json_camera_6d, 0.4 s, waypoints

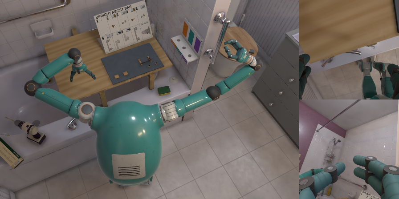R 430 -299 1407, -84 -40 -37, 32 -91 27, 13, tips 0 -15 144, 12 15 145, -12 15 145. L -440 -141 1671, -2 52 85, 100 -5 5, 126, tips 0 75 145, 12 -74 147, -12 -74 147. Base. Camera 2329, 2 -53 -85
{"right": {"position": [0.430, -0.299, 1.407], "rotation": [0.441, -0.107, -0.891, 0.319, -0.909, 0.268], "gripper": 0.013, "thumb": [0.000, -0.015, 0.144], "index": [0.012, 0.015, 0.145], "middle": [-0.012, 0.015, 0.145]}, "left": {"position": [-0.440, -0.141, 1.671], "rotation": [-0.065, -0.850, 0.523, 0.998, -0.047, 0.048], "gripper": 0.126, "thumb": [0.000, 0.075, 0.145], "index": [0.012, -0.074, 0.147], "middle": [-0.012, -0.074, 0.147]}, "base": [0.000, 0.000, 0.000]}

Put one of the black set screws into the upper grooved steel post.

{"right": {"position": [0.328, -0.310, 1.354], "rotation": [0.364, -0.209, -0.908, 0.077, -0.964, 0.253], "gripper": 0.020, "thumb": [0.000, -0.019, 0.145], "index": [0.012, 0.018, 0.146], "middle": [-0.012, 0.018, 0.146]}, "left": {"position": [-0.440, -0.141, 1.671], "rotation": [-0.065, -0.850, 0.523, 0.998, -0.048, 0.047], "gripper": 0.126, "thumb": [0.000, 0.075, 0.145], "index": [0.012, -0.074, 0.147], "middle": [-0.012, -0.074, 0.147]}, "base": [0.000, 0.000, 0.000]}
